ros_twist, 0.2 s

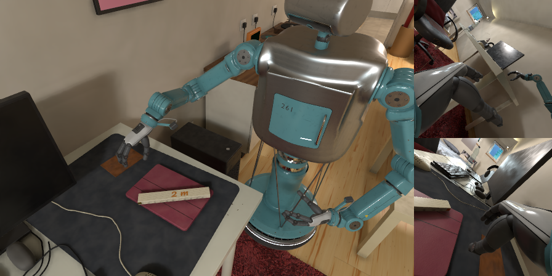R 567 -427 820, 27 0 -96, 94 -22 26, 63, tips 15 8 125, 21 87 125, 4 86 125. L 293 97 660, -8 -98 17, -100 9 2, 96, tips 15 12 123, 21 -106 124, 4 -106 125. Camera 928 135 1432, -63 -44 -64, -57 82 0

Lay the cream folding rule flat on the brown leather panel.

right_twist: {linear: {x: 0.006, y: 0.114, z: 0.021}, angular: {x: -0.30, y: 0.12, z: 0.66}}
right_gripper: {position: 0.061}
right_thumb: {thumb_x: 0.002, thumb_y: 0.005, thumb_z: 0.000}
right_index: {index_x: 0.000, index_y: -0.013, index_z: 0.000}
right_middle: {middle_x: 0.000, middle_y: 0.010, middle_z: -0.001}
left_twist: {linear: {x: 0.000, y: 0.000, z: 0.000}, angular: {x: 0.00, y: 0.00, z: 0.00}}
left_gripper: {position: 0.096}
left_thumb: {thumb_x: 0.000, thumb_y: 0.000, thumb_z: 0.000}
left_index: {index_x: 0.000, index_y: 0.000, index_z: 0.000}
left_middle: {middle_x: 0.000, middle_y: 0.000, middle_z: 0.000}
